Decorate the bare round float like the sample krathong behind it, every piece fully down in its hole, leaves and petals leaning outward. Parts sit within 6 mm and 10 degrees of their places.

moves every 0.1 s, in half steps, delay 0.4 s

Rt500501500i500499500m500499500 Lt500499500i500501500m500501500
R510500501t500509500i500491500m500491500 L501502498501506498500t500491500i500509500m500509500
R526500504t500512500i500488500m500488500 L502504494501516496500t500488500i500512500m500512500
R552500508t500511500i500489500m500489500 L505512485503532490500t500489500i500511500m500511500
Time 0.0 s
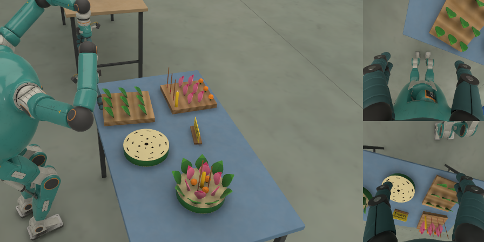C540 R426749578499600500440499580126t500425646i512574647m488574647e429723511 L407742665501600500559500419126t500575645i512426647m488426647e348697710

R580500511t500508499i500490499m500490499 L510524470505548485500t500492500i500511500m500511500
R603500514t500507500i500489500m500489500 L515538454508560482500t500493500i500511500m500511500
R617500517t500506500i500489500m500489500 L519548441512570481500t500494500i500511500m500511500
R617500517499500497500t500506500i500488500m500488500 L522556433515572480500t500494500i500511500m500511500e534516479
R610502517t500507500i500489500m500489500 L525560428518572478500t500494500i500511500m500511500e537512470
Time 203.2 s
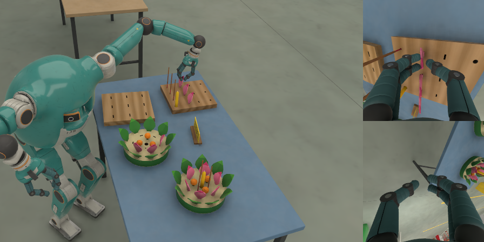C540 R412753455540591509571463560017t500482646i512516646m488517646e327738469 L533794695472596494592529528010t500514646i512487647m488487647e476721700

Lt500494496i500510497m500508497
Lt500491495i500511496m500510496
L502502501m500509497
L502498501
L502484501
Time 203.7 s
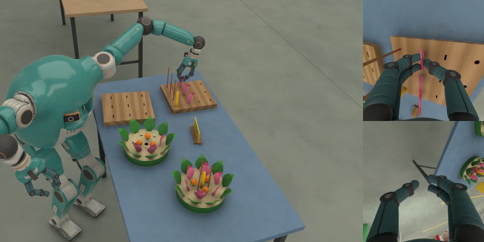C540 R412753455540591509571463560017t500482646i512516646m488517646e327738469 L532795695472596494592529528003t500508646i512488647m488488647e476721700

L502466501
L500446500
L499428497498504499500
L496404494497514497500
L492388487493526496500e485496508
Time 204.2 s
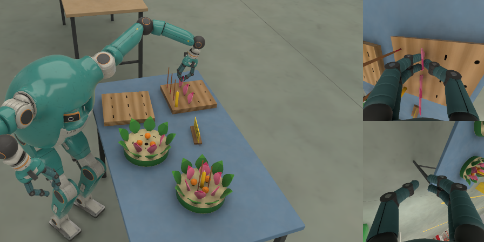C540 R412753455540591509571463560017t500482646i512516646m488517646e327738469 L532794695472596494592529528000t500508645i512490647m488490646e476721700

L483390467488546492500e482496509
L473402447485562489500e477482507
L462428429485570487500e469466505
L454452414483574486500e466462502
L451470404485576489500e472478503
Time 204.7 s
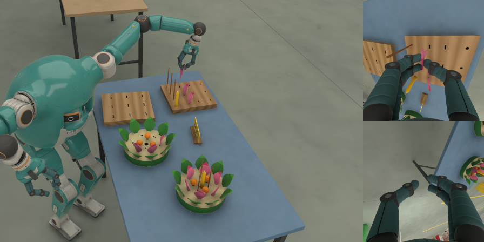C540 R412753455540591509571463560017t500482646i512516646m488517646e327737469 L532775694473596494594527521000t500508645i512490647m488490646e473719702

L449482399485576489500e484494505
L445492392485576487500e494506506
L443500389487576487500e508512502
L442506387489574488500e523514495
L444512387491572489500
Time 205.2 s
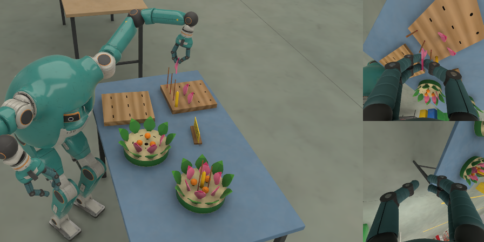C540 R412753455540591509571463560017t500482646i512516646m488517646e327738469 L522754673482598496587514454000t500508645i512490647m488490646e465712703

L444516387491572489500
L442518387493572489500
L444520387495572488500
L444524387495572488500
L443526389497572491500
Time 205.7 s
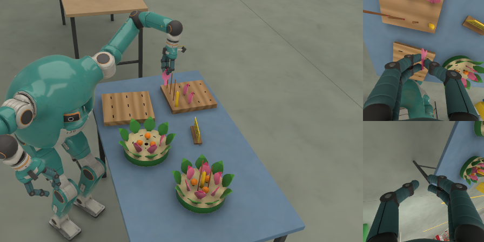C540 R412753455540591509571463560017t500482646i512516646m488517646e327738469 L507754643491600496536500407000t500508645i512490647m488490646e468715703

L445528392499574489500e595520396
L447530392500574487500e586516377
L447530392502574488500e577518361
L447534397504576489500e562522354
L452536402506576489500e544526352
